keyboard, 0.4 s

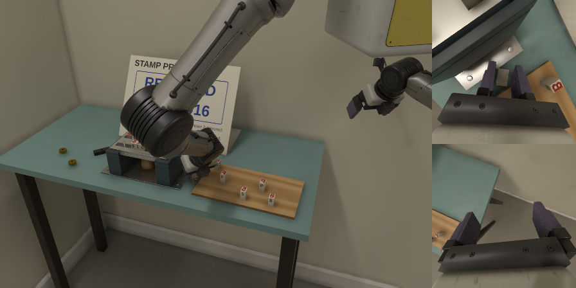R 441 461 958, -11 82 56, 98 0 19, 94. L -72 643 913, -26 82 51, 89 0 46, 29. Base. Camera 1422, 0 52 86, 100 0 0

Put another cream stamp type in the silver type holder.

L> f1 x15
